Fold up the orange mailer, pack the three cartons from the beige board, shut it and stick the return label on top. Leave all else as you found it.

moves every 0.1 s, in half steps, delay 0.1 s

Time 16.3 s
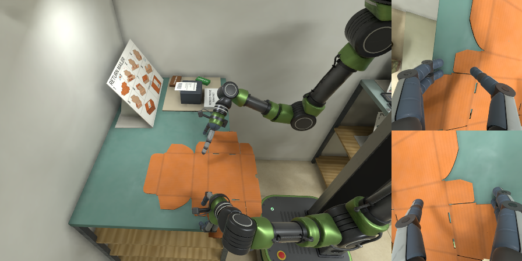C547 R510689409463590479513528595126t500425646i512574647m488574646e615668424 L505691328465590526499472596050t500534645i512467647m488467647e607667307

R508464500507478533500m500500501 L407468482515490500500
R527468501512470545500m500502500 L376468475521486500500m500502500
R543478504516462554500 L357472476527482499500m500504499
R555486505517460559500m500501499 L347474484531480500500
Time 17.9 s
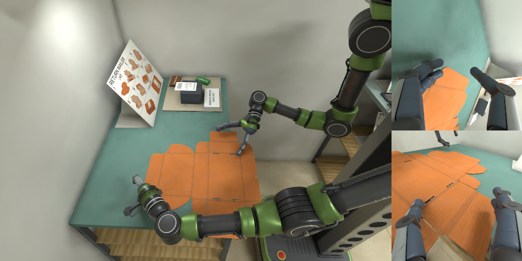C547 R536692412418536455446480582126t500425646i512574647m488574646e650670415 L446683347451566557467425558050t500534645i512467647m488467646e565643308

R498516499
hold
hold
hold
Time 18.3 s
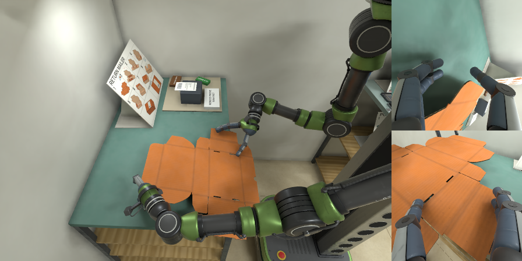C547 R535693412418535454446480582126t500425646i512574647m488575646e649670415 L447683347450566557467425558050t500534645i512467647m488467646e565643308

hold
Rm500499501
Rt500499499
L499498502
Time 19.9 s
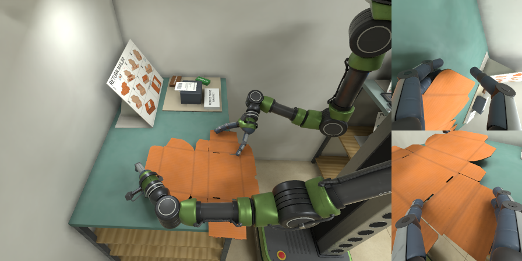C547 R534694412425548454443491582126t500425646i512574647m488574646e645670417 L448677359455566560470426559051t500534645i512467647m488466647e565643312

L560380509502528494500
L570380501502530492500m500502500
L578384495502532492500
Rt500499499 L589392494503534490500m500502500
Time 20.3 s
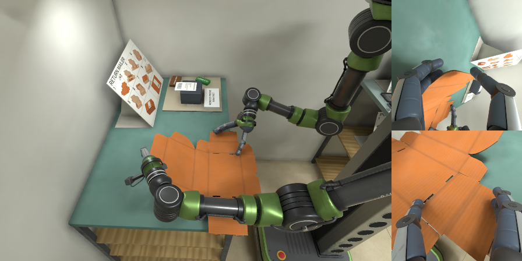C547 R534694412429553454443494582126t500425646i512574647m488574647e643670418 L459658360467567567477426563051t500534645i512467647m488466647e567645311

L597400494503532490500
L606410493503532490500m500502500
L612420492501530490500
L621434492499528489500m500502500
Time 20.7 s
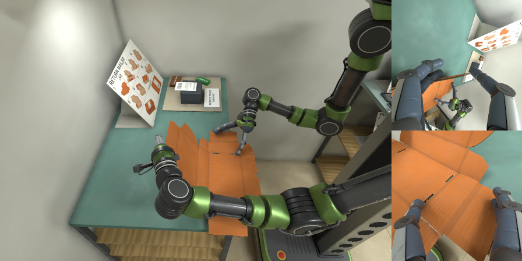C547 R534694412429553454443494582126t500425645i512574647m488574647e643670418 L475643359482567572485426565050t500534645i512467647m488467647e569647309

L626446494499524487500
L633460494497520487500
Rt500499500 L635476494497516487500
L637494495494514486500
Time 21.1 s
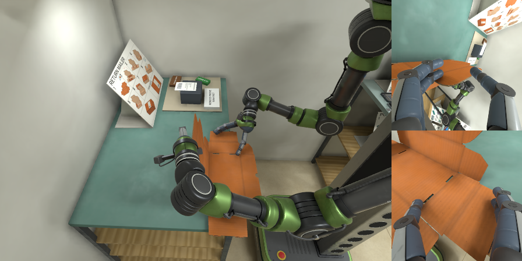C547 R534694412429553454443494582126t500425645i512574647m488574647e643670418 L496636358495569572488428568050t500534645i512467647m488467647e576653308

L637510495494510486500
L630532495491508487500
L619554496491506489500
L600580499490504493500
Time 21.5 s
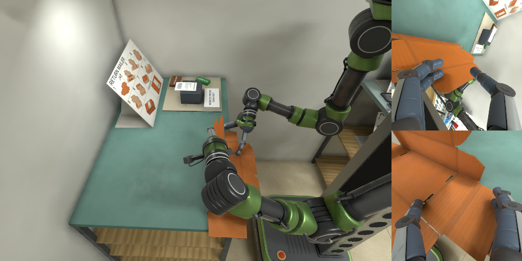C547 R534694412429553454443494582126t500425646i512574647m488574647e643671418 L517639357503572569486431571050t500534645i512467647m488468647e589660308

L583602501487504496500
L568616503484504500500
L557620504483504501500m500499500
L545614502482502503500
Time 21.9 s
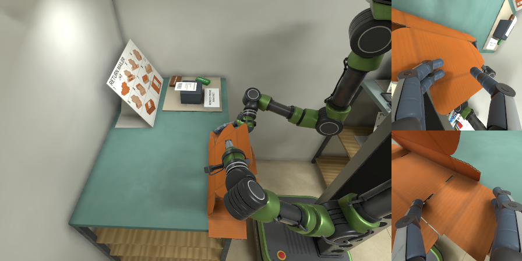C547 R534694412429553454443494582126t500425645i512574647m488574647e643670418 L529657357505577563487438577049t500534645i512467647m488469646e604667310

L537604502484502504500m500498500
L524572503m500497500
L514540502494500500500
Lm500496501
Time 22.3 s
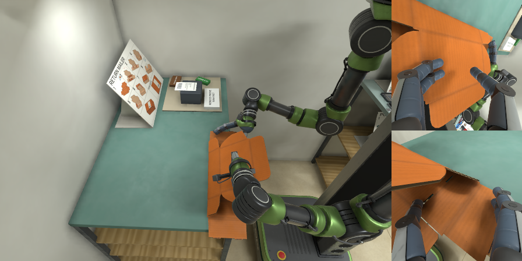C547 R534694412429553454443494582126t500425646i512574647m488574647e643670418 L534670357504581558489443581049t500534645i512467647m488470646e612669310

L502506501498500499500m500495501
L500502500m500494501
Rt500500499m500497501 Lm500493501
L492478500504500501500
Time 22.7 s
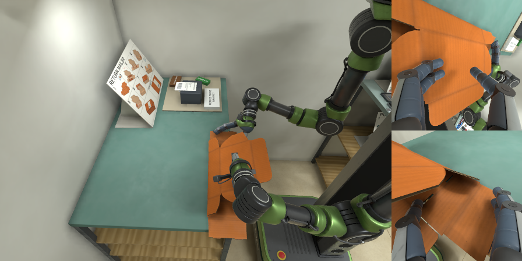C547 R534694412429553454443494582126t500425645i512574647m488574647e643670418 L534671357504582557489443582049t500534645i512467647m488470646e613669310

L480438498509498498500m500492501
R502512501501500496500 L463400498515498498500m500492501
Rt500500501m500497501 L449380498518498497500
L438376499519498497500
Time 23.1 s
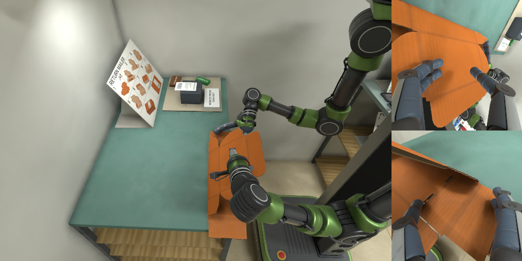C547 R534694412429553454443494582126t500424645i512574647m488574646e643671418 L529658356504578562487439578052t500534645i512467647m488463647e604667310

L431378501517498499500m500499500
Rt500501501 L420390502516498502500m500501500
L408408503513496506500m500502500
L393434505512494508500m500503500
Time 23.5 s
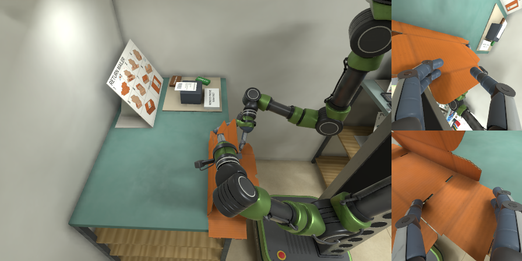C547 R534694412429553454443494582126t500424646i512574647m488574646e643671418 L516640357504572569487432572052t500534645i512467647m488463647e588660309

L378460505509492511500m500504500
R504500499t500498498i500502498m500501499 L369480507507490512500
R507478498 L365494506506488514500
R509468498m500502499 L366496497504484514500
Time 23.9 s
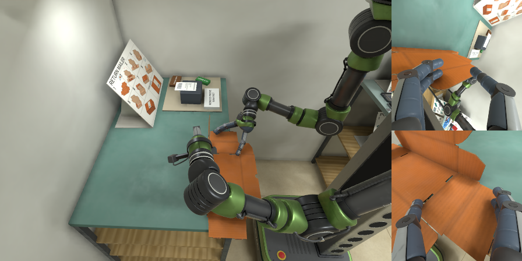C547 R534694412429554454443494582126t500424645i512575646m488574646e643671418 L496635358497569573487428568051t500534645i512467647m488466647e575652308

R507468498 L369488486503482513500
R506480500i500501500 L391482480501482511500
L432486485
Rm500501500 L469494491499492504500
